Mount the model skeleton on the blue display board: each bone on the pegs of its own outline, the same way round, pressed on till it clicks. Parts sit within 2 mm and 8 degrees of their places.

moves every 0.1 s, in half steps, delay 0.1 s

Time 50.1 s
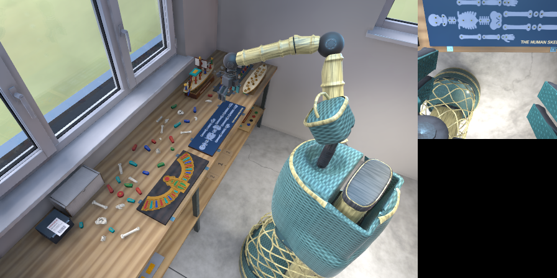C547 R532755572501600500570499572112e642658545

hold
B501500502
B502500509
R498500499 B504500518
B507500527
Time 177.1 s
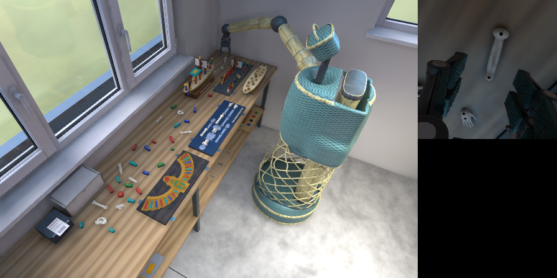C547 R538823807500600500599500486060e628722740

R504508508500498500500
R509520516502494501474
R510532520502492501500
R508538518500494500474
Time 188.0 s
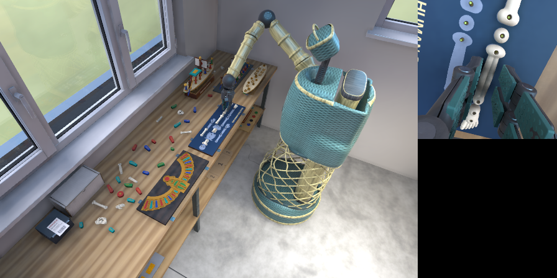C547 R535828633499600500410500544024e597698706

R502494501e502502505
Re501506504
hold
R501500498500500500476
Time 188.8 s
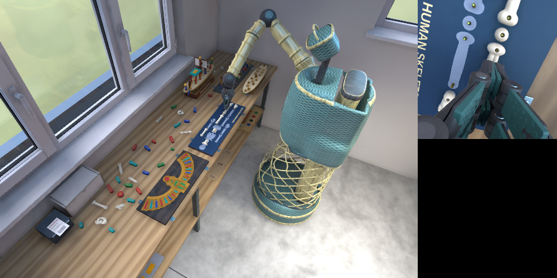C547 R536826633499600500410500544000e599697707

R500514500
R500526500
R500532500
R501532498e482518496
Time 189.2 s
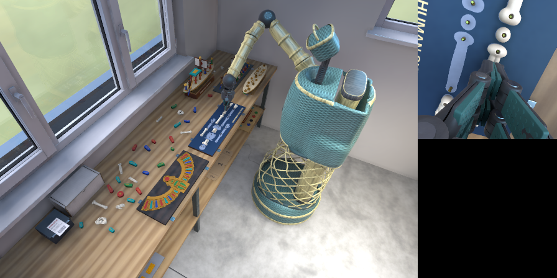C547 R536830633500600500410500544000e597698706

R501534498e482520498
R501542498e482524498
R501544498
hold
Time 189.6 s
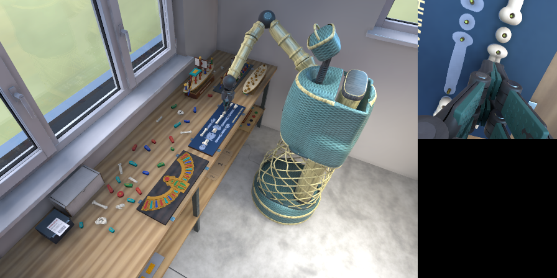C547 R536831633499600501410498543000e596699706

R496504501500500500500
hold
hold
R503504499
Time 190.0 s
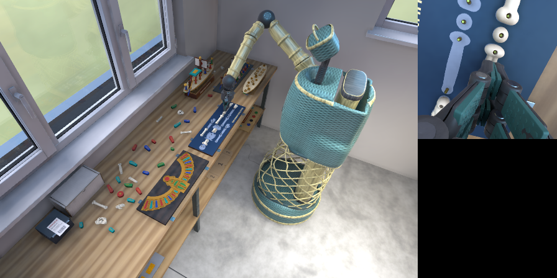C547 R535830633499600501410499543000e596698705

hold
R501502498
hold
R500500500
R503508499499500497500
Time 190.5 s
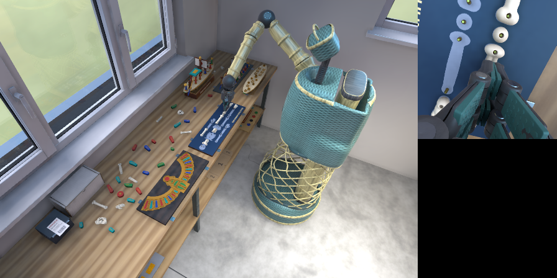C547 R535830633499600501410498543000e596698705

R505522498
R505532498499502497500e485522505
R505542498e482528504
R505544498e481524500
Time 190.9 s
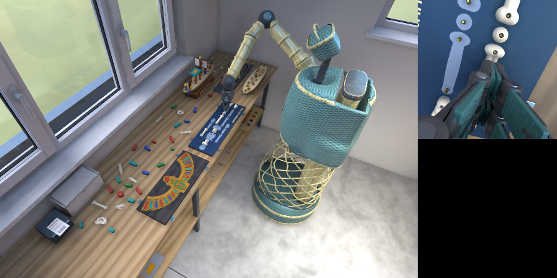C547 R535830633499600501410499544000e596699706

Re484522498
hold
R507544498
hold
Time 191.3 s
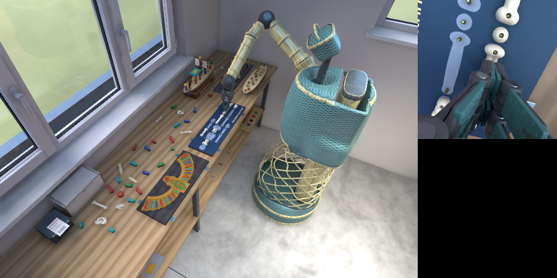C547 R535830633499600501410499544000e596700706

R507522498
R507492498499500497500
R505464510499498497500
R501438528498494499540e544480531
R500434555500492500540e560486547
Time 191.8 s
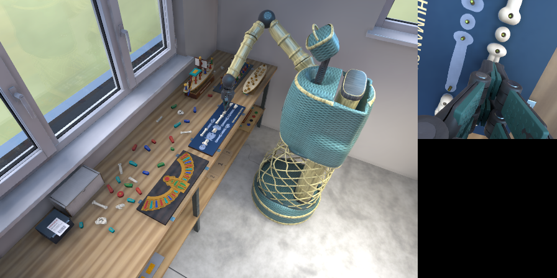C547 R535828634500600500410500543000e598698707

R496444582500488500540e569494556
R494448595500486500536e575500558
R494450600500488500500e574504556
R494452600500488500500e569506550
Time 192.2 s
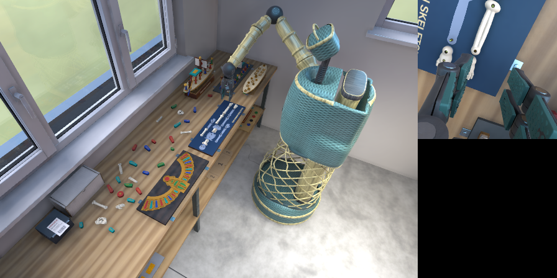C547 R535815650500600500406500535055e613696718

R495454598500486500500e567508545
R494454600502486501500e562510539
R496456601503488499500e559512536
R495460602503488499500e554512532
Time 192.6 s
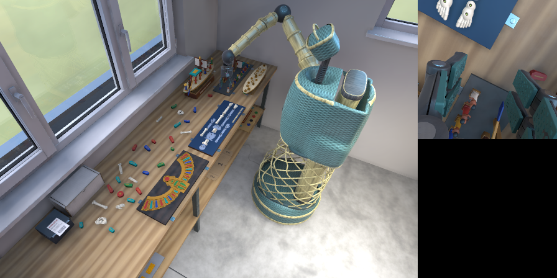C547 R534804671500600499403500526060e629698729

R495470604502488501500e549518530
R494476606502488501500e543520528
R494478606500488500500e537522526
R494476606500486500500e534520523
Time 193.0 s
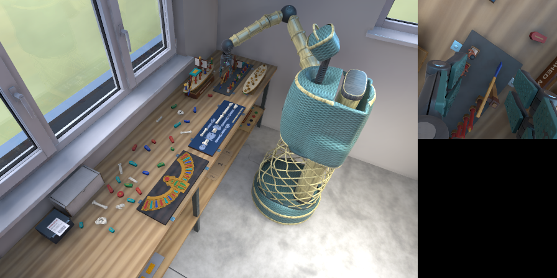C547 R533797694500600500401500517060e640702736

R494476606502486501500e529518519
R494478606502488501500e524518515
R494478606503488499500e519518513
R494482606503488499500e514520514
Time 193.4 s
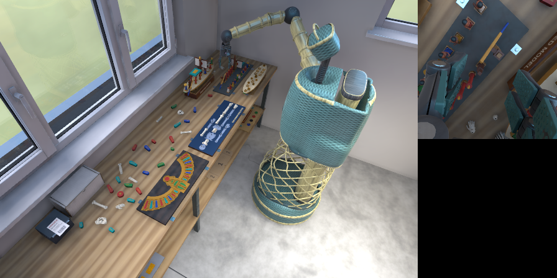C547 R532792718500600499400500507060e647706740

R493488608502486501500
R493494608502486501500
R493498608502488501500
R493502608502488501500e495526509
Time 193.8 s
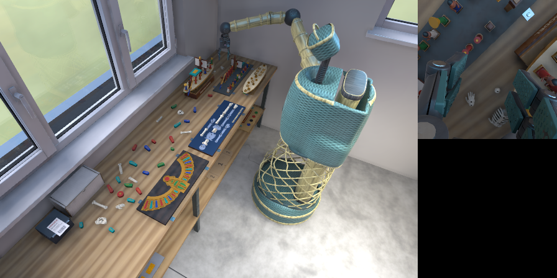C547 R531789742501600499400501497060e650711743

R493504608502488501500e490528509
R494522602502488501500e485528507
R493548591502486501500e480534508
R494568583504486501500e475544510
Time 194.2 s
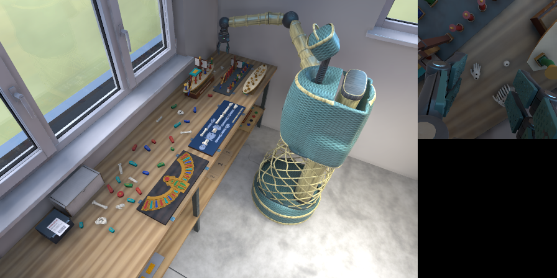C547 R530791765500600499401500487060e648716745

R493576578504488501500e471546509
R494578570502488501500e470546506
R494576559502488501500e473546505
R494572540502490501500
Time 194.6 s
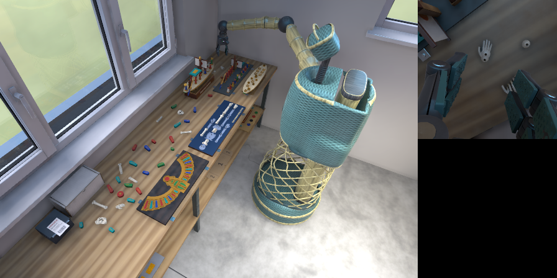C547 R530806783501600499403500478060e642726747

R497564520
R499548504502498501500
R499532497
R499518496
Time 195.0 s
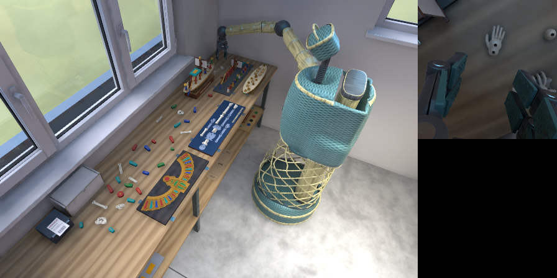C547 R529820789501600499404501473060e638733747

hold
hold
hold
hold
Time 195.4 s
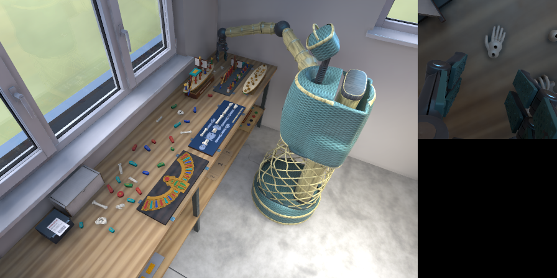C547 R529823789501600500404500473060e638734748

R498510499502498501500
R496524499501496503472
R497534497500494500500
R497536497500494500466
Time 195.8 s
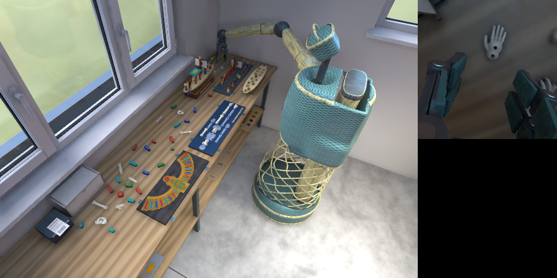C547 R529826789500600500404500471055e638735748

R497536497e497522503
R499534497
R500530500
R501524498
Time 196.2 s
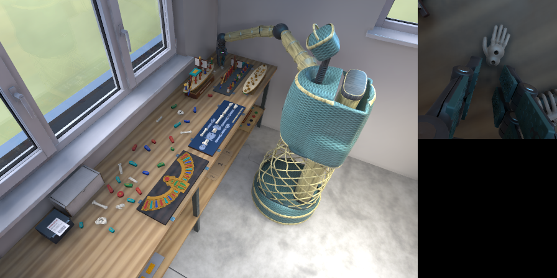C547 R528834789500600500405500469026e636739748

R501514498
R501506498
R501508498500500500487
hold
